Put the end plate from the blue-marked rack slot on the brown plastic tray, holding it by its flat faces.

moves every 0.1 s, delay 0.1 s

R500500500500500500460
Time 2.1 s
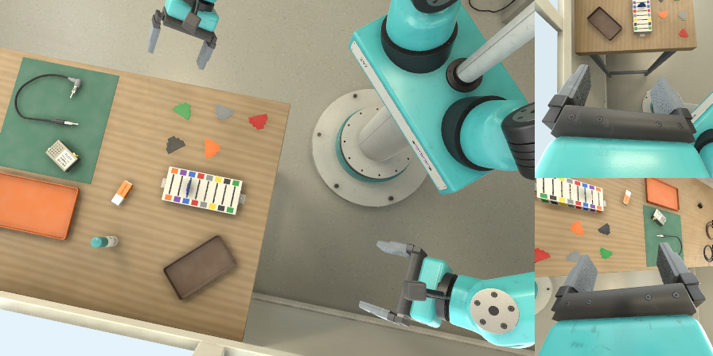C583 R452690338456559432415449510094 L544669231425563518535515592094

R500502493499500499460
R500505483498499496460
R500509471497499493460
R500513461497499492460
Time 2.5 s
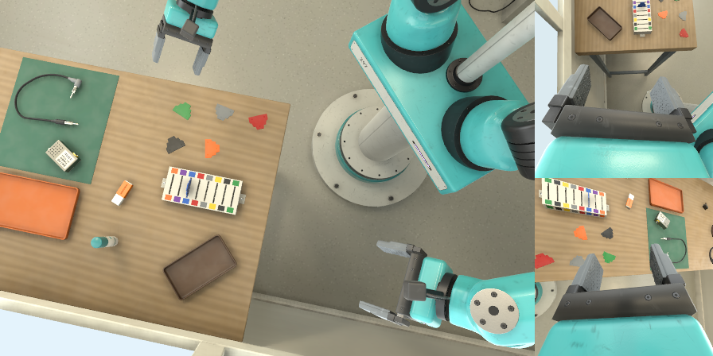C583 R452691333459560431413453511070 L544669231425563518535515592094

R500516455496499491500
R500516455496499490500
R499517456497499490500
R499519456497500490500
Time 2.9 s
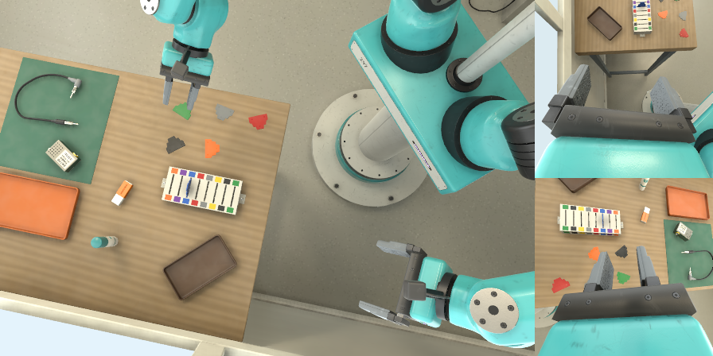C583 R452699311470561427406468512034 L544669231425563518535516592094

R499520457497501490500
R500521458498501490500
R499524459498502490500
R498526461498502490500
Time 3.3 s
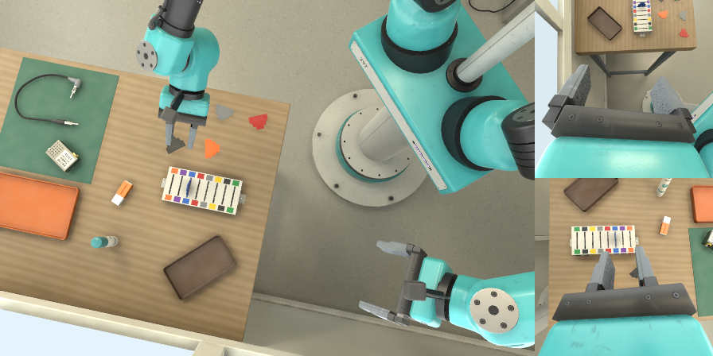C583 R452709293479563425402484514034 L544669231425563518535516592094

R498527465499503490500
R498527471500503491500
R498524478500503493500
R498518486500503495500
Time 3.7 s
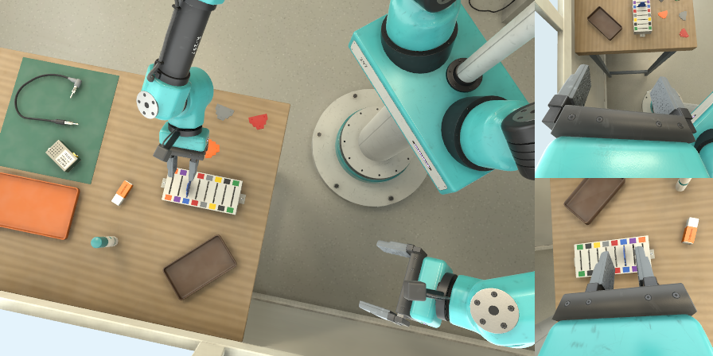C583 R451719280484565425402496518034 L544669231425563518535516592094

R499511493500502497500
hold
hold
R500501500
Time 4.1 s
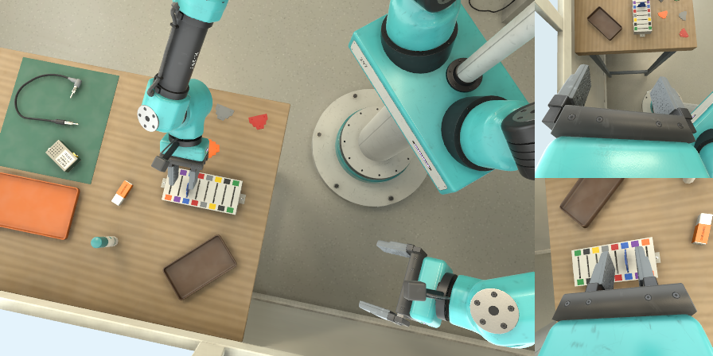C583 R450723278485565426402500520034 L544669231425563518535515592094

R500507498
R500514495499499500500
R499519492
R498519491
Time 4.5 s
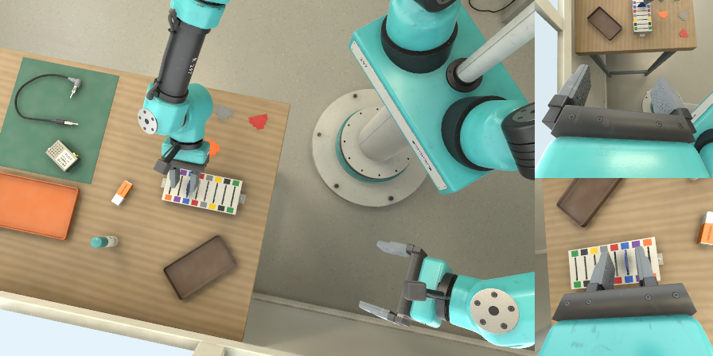C583 R450727276485565425402500519034 L544669231425563518535515592094

R499515493
R500509496
R500505497
hold
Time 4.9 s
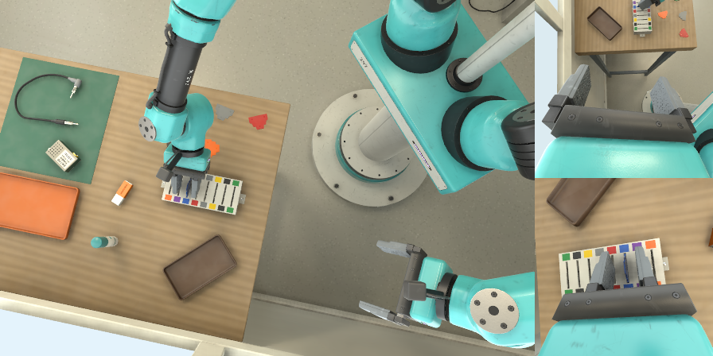C583 R450733273485565425402500519034 L544669231425563518535515592094

hold
R500500500500500500466
hold
hold
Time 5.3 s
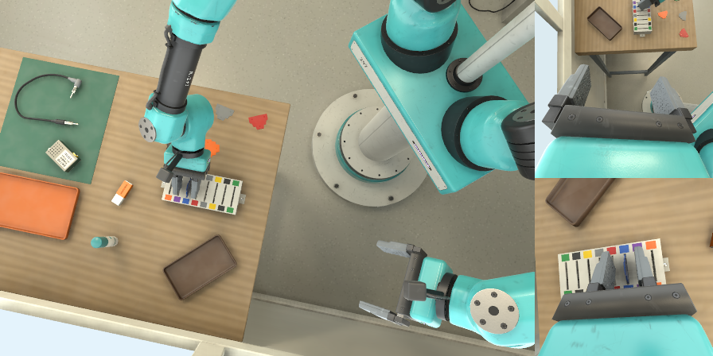C583 R450733273485565425402500519028 L544669231425563518535515592094

hold
hold
hold
hold
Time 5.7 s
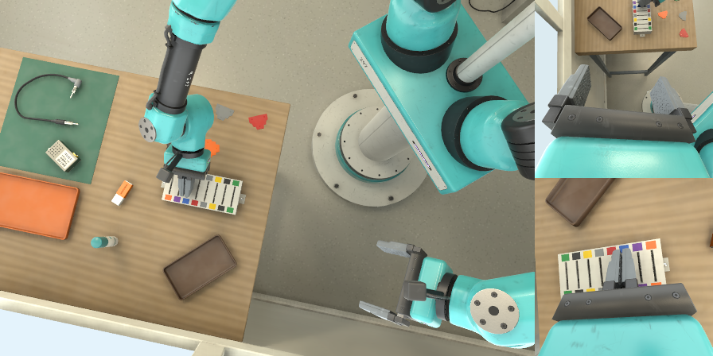C583 R450733273485565425402500519001 L544669231425563518535515592094

hold
R500496500
R500491500
R500485500
R500481499500499500500
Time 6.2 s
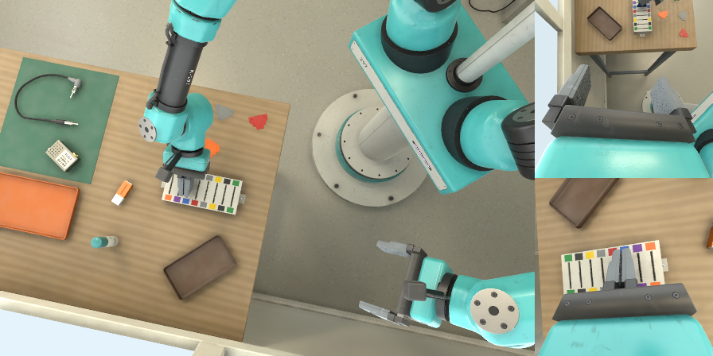C583 R450731273485565425402500519001 L544669231425563518535515592094

R501481492500497502500
R503482482500495506500
R506484470500492509500
R507487462499489512500
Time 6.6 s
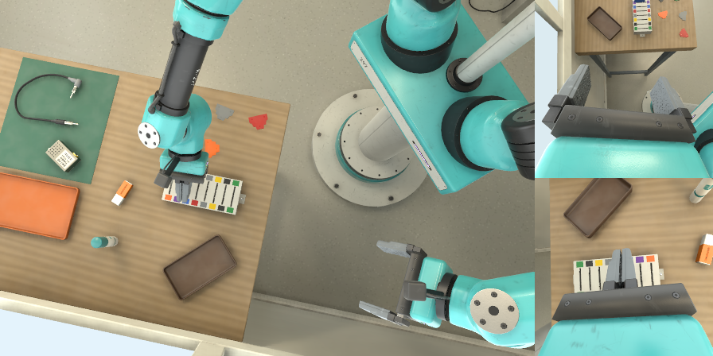C583 R451723268486564424401494513001 L544669231425563518535515592094

R508492458499488513500
R509495457499488513500
R509499456499488512500
R508503456499488512500
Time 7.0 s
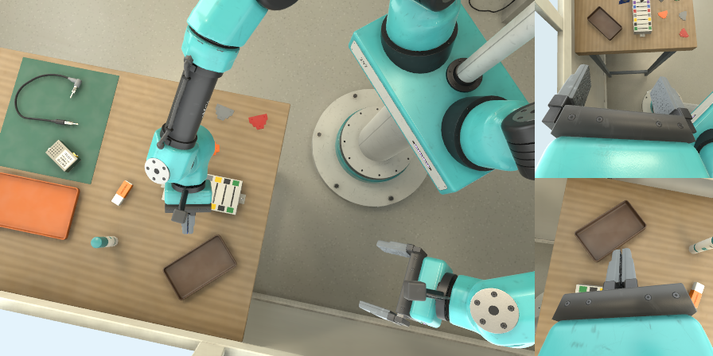C583 R454719249488560421403475495001 L544669231425563518535516592094

R508507456499488513500
R509511459499488513500
R508517464499489512500
R505519473499491510500
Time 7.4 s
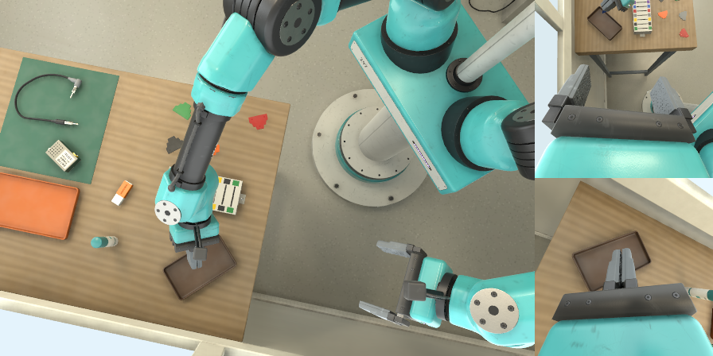C583 R459724229493557418413456477001 L544669231425563518535516592094

R503520483500494507500
R502516492500497503500
R501510497
hold
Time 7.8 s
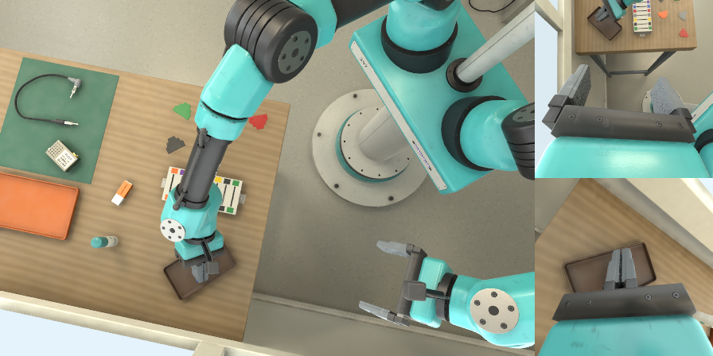C583 R460731224494557418418450472001 L544669231425563518535515592094

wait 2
R499501500
R499503500
R500505500
R500506500
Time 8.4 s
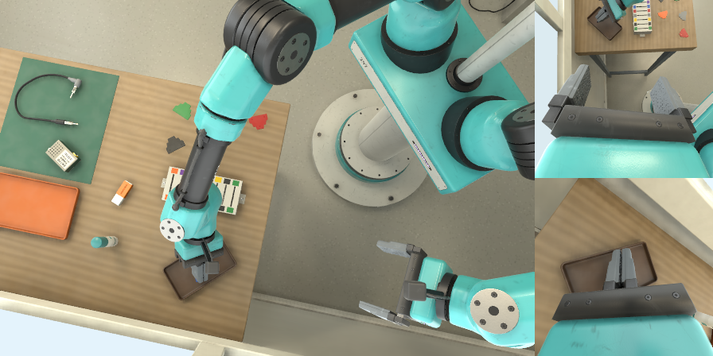C583 R459732224494557418418450472001 L544669231425563518535515592094

R500506500
R500504500
R500503500
R500504501
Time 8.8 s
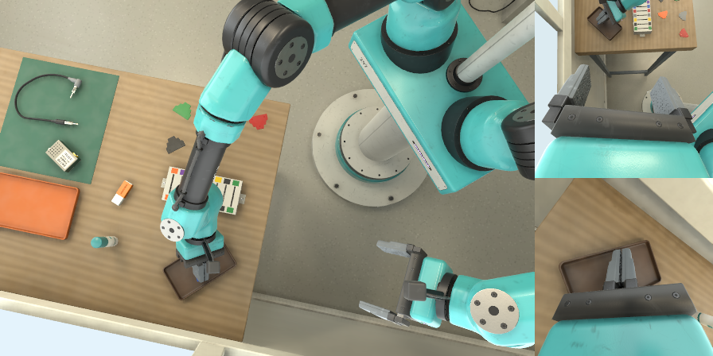C583 R459734224494557418418450472001 L544669231425563518535515592094

R500504501
R500500500
hold
hold
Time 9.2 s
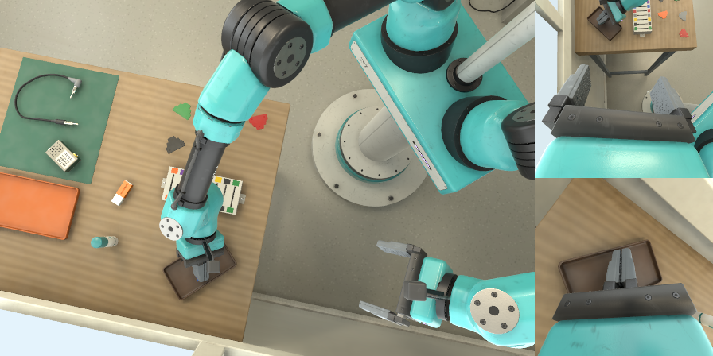C583 R459735224494556418418450472001 L544669231425563518535515592094

hold
hold
hold
R500500500500500500513
hold
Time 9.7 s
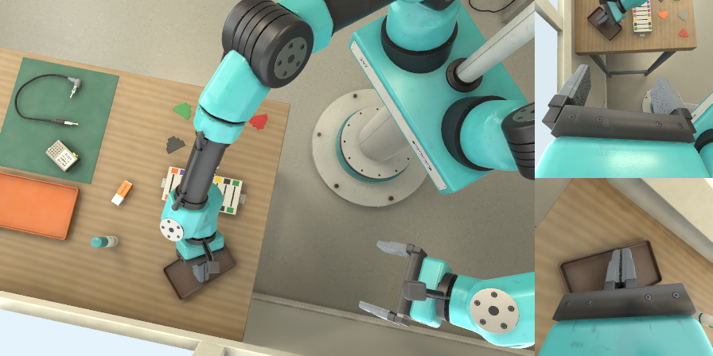C583 R459735224494557418418450472003 L544669231425563518535515592094

hold
hold
R500500500500500500514
R501500501
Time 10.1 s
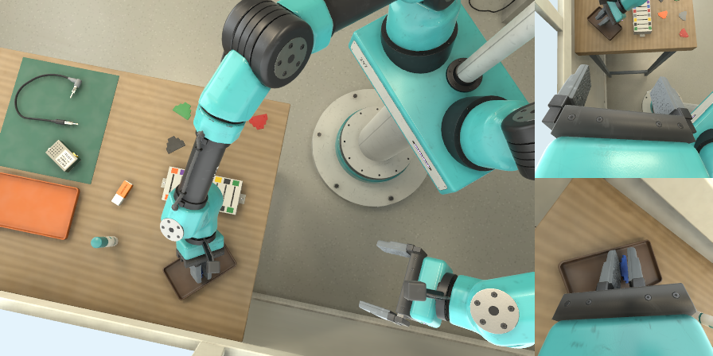C583 R459735224494557418418450472019 L544669231425563518535515592094

R502499501500500500519
R503498501
R503496501500500500519
R502495501
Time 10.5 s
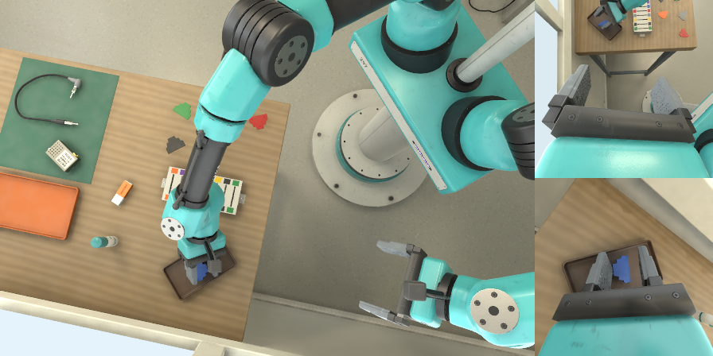C583 R461734224494557418418450472047 L544669231425563518535515592094

R502493501500500500540
R502488505500500500538
R502481511
R501472518
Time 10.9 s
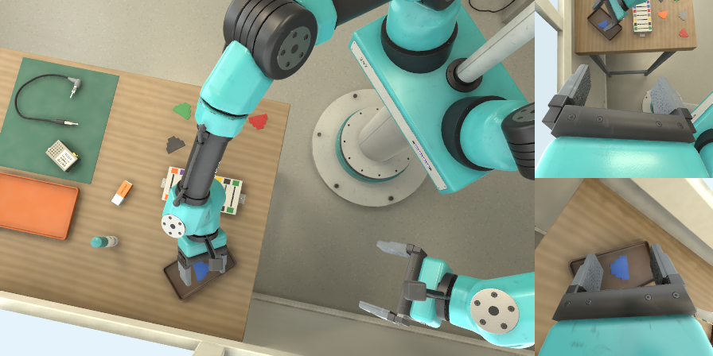C583 R461730226494557418418450472079 L544669231425563518535515592094

R501464522
R502461523
R502463522
R501470518
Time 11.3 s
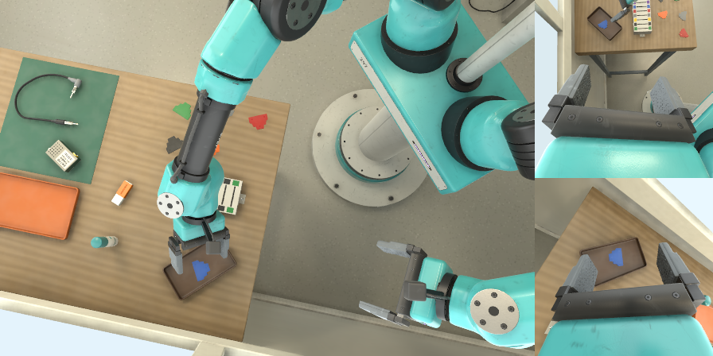C583 R462714235494556418418450472094 L544669231425563518535515592094

R501480512
R501490506
R500497502
hold
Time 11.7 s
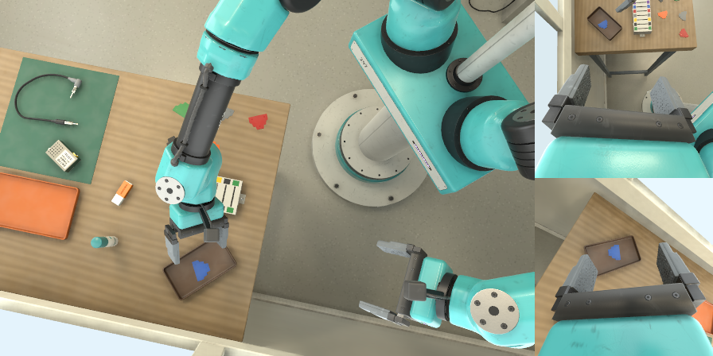C583 R462707240494557418418450472094 L544669231425563518535515592094

hold
hold
hold
hold
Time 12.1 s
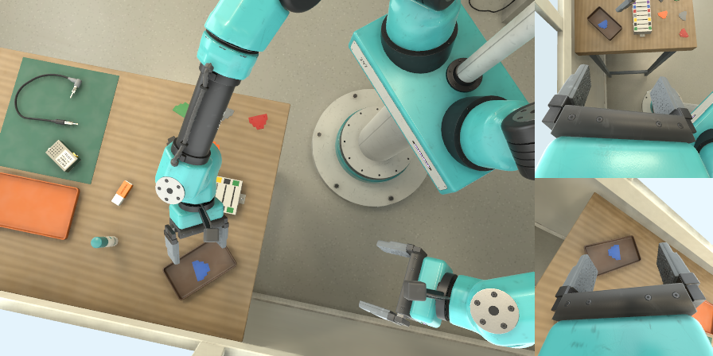C583 R462707240494557418418450472094 L544669231425563518535515592094

hold
hold
hold
hold
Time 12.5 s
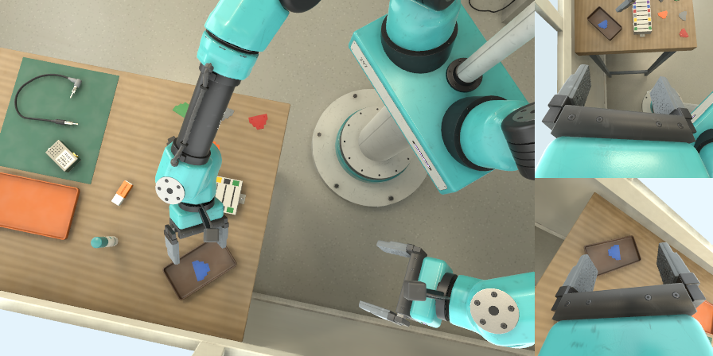C583 R462707240494557418418450472094 L544669231425563518535515592094

done
